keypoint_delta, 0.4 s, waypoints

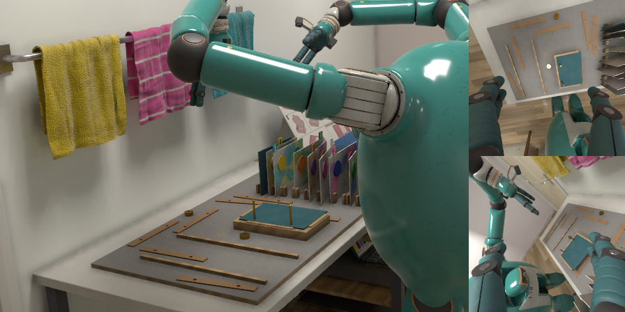R 151 245 1844, -60 41 -69, -28 69 66, 126, tips 0 -75 146, 12 74 147, -12 74 147. L -53 286 1620, -1 100 0, 74 1 68, 126, tips 0 75 145, 12 -74 147, -12 -74 147. Base. Camera 655, -2 26 97, 100 7 0

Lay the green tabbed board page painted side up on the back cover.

R483481497605647521520526552i500500500m500500500 L499500500
